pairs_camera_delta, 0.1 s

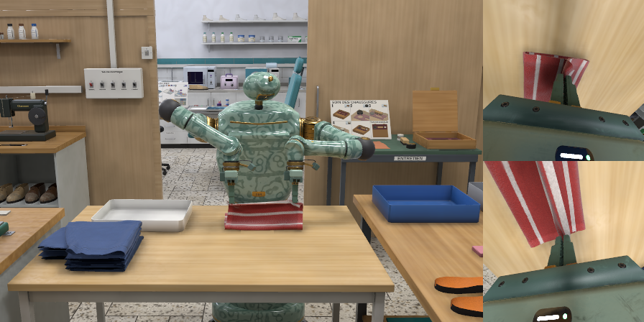R -39 156 1941, 1 100 3, -2 3 -100, 3. L 211 153 1943, -1 100 4, -1 4 -100, 4. Base. Camera 1490, -1 -97 -23

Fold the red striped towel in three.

R: position x=+0 y=+16 z=+24 rotation rx=+0.8 ry=-0.1 rz=+0.2 grip=+1 | L: position x=+0 y=+15 z=+22 rotation rx=+0.5 ry=+0.0 rz=-0.2 grip=+1 | base forward=+0 left=+0 turn_left=+0.0
